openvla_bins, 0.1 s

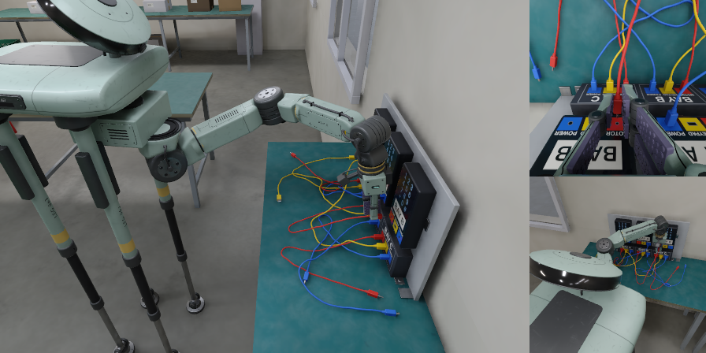R 297 96 904, 22 79 57, 4 -59 80, 11. Base. Camera 777, -2 -80 -59

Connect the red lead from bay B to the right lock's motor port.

132 128 127 128 127 127 0 128 128 128
